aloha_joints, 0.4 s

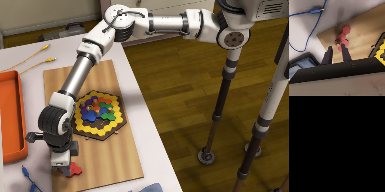R joints 12 99 -106 72 -76 77 66, 816 242 821, 1 1 -100, -14 -99 -1, 28. Torso joints 585. Base. Camera 705 844 1766, -14 -66 -74, -98 21 0
[0.205, 1.733, -1.857, 1.263, -1.330, 1.343, 1.155, 0.25, 0.585, 0.000, 0.000, 0.000]

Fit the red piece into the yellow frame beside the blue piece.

[0.213, 1.724, -1.864, 1.275, -1.340, 1.329, 1.159, 0.25, 0.585, 0.000, 0.000, 0.000]
